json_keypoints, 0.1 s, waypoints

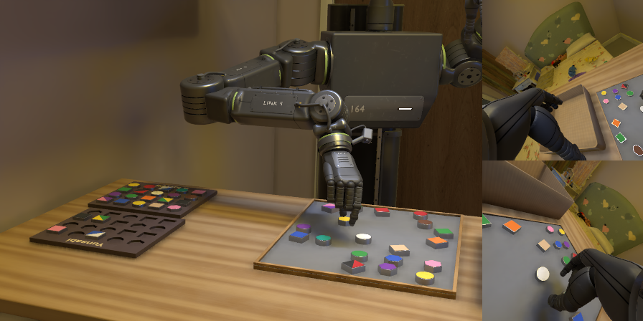R 535 -171 56, 0 -1 -100, 99 12 0, 23, tips 13 15 105, 12 64 106, 5 37 62, -8 34 56, -18 33 50. L 510 56 373, 0 0 -100, -100 0 0, 81, tips 13 10 103, 18 -89 104, 3 -90 105, -11 -90 102, -24 -88 86. Base. Camera 1631 -426 415, -97 5 -23, 5 100 1
{"right": {"points": [535.4, -170.0, 175.7, 513.8, -173.7, 55.8, 556.1, -168.4, 55.6], "thumb": [12.6, 15.0, 104.6], "index": [12.3, 63.9, 105.5], "middle": [5.1, 36.7, 61.8], "ring": [-8.3, 33.5, 55.7], "little": [-17.9, 33.0, 49.9]}, "left": {"points": [510.3, 55.3, 492.9, 459.9, 55.5, 373.0, 560.5, 55.6, 372.9], "thumb": [12.6, 10.3, 103.3], "index": [17.7, -89.0, 104.3], "middle": [3.3, -89.5, 105.2], "ring": [-10.5, -90.1, 102.1], "little": [-23.7, -87.9, 85.7]}, "base": [0.0, 0.0, 0.000]}

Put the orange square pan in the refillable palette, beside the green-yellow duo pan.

{"right": {"points": [557.5, -76.9, 174.9, 536.3, -81.4, 55.0, 578.1, -74.1, 54.9], "thumb": [12.6, 14.5, 104.6], "index": [12.1, 64.3, 105.5], "middle": [5.1, 36.5, 61.5], "ring": [-8.4, 34.3, 54.9], "little": [-17.8, 33.1, 49.2]}, "left": {"points": [510.2, 55.2, 493.4, 459.8, 55.2, 373.4, 560.4, 55.3, 373.4]}, "base": [-0.2, 0.3, 0.000]}
